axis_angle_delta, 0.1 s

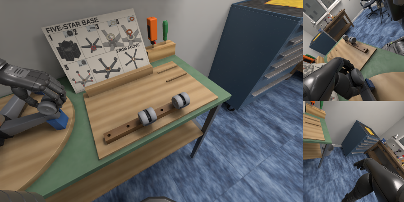R 325 -361 255, 1 0 -100, 100 0 1, 96, tips 15 -12 123, 21 106 124, 4 106 125, -13 107 122, -28 104 102. L 281 455 135, -2 3 -100, -51 86 4, 47, tips 14 -15 124, 21 -77 125, 4 -77 125, -13 -75 122, -28 -85 110. Base. Head 22 39. Camera 156 31 433, 61 29 -74, 37 -93 -7

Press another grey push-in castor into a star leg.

right position: 0.0 0.0 0.0; rotation: -0.83 0.56 -0.05 0.1
left position: 0.0 -0.1 -1.4; rotation: -0.32 0.88 -0.36 0.6; gripper: 3.2; thumb: 0.3 -4.0 -1.2; index: 0.0 2.2 -0.5; middle: 0.0 1.3 -0.3; ring: 0.0 0.6 -0.1; little: 0.0 0.0 0.0
base: 0.0 0.0 0.0
